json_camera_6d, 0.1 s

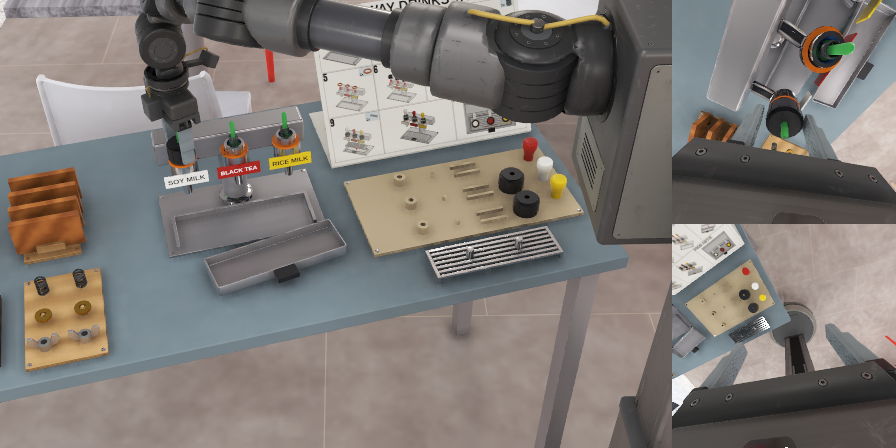R 494 -373 1410, 3 74 67, 100 -2 -2, 110. L -262 -130 1553, 3 74 67, 53 56 -64, 54. Base. Camera 1131, -3 -74 -67
{"right": {"position": [0.494, -0.373, 1.410], "rotation": [0.002, -0.671, 0.741, 1.000, -0.020, -0.021], "gripper": 0.110}, "left": {"position": [-0.262, -0.130, 1.553], "rotation": [0.850, -0.374, 0.370, 0.526, 0.559, -0.641], "gripper": 0.054}, "base": [0.000, 0.000, 0.000]}

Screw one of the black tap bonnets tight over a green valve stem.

{"right": {"position": [0.494, -0.373, 1.410], "rotation": [0.002, -0.671, 0.741, 1.000, -0.020, -0.020], "gripper": 0.110}, "left": {"position": [-0.261, -0.130, 1.552], "rotation": [0.831, -0.394, 0.392, 0.555, 0.546, -0.628], "gripper": 0.054}, "base": [0.000, 0.000, 0.000]}
